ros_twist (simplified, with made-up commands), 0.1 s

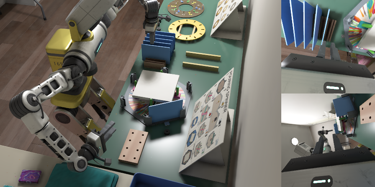R 267 -371 191, 39 92 0, 0 0 -100, 30. L 315 264 175, 0 0 -100, -4 -100 0, 16. Base. Camera 611 -1177 1227, -18 69 -70, 98 21 -5

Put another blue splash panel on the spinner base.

right_twist: {linear: {x: 0.000, y: 0.000, z: 0.000}, angular: {x: 0.00, y: 0.00, z: 0.00}}
right_gripper: {position: 0.030}
left_twist: {linear: {x: -0.011, y: 0.041, z: -0.054}, angular: {x: -0.02, y: 0.03, z: -0.12}}
left_gripper: {position: 0.016}
cmd_vel: {linear: {x: 0.000, y: 0.000}, angular: {z: 0.00}}
